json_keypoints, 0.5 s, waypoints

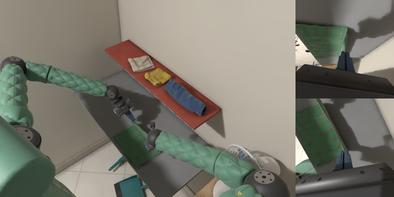R 628 192 102, 27 32 -91, 96 -20 21, 2. L 619 415 98, 28 -55 -79, 96 9 28, 2. Base. Camera 208 -330 1164, 39 57 -72, 82 -57 0
{"right": {"points": [596.0, 153.1, 211.3, 617.8, 194.2, 100.2, 638.6, 189.8, 104.7]}, "left": {"points": [585.4, 480.2, 192.6, 629.8, 415.7, 101.0, 608.5, 413.6, 94.8]}, "base": [0.0, 0.0, 0.000]}

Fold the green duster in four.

{"right": {"points": [534.4, 150.5, 194.8, 565.1, 191.7, 85.9, 584.0, 187.6, 91.5]}, "left": {"points": [528.5, 477.8, 177.7, 579.6, 413.8, 89.2, 558.0, 411.8, 81.2]}, "base": [-0.1, 0.0, 0.000]}
